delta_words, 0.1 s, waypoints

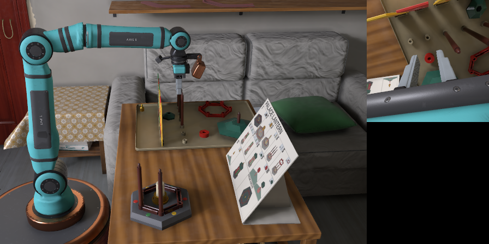R -16 705 1662, 0 100 0, -9 0 100, 32. Base. Camera 931, 0 46 89, 100 0 0

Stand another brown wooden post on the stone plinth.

R right 11 down 11 away 50 tipaway 0 B500500500
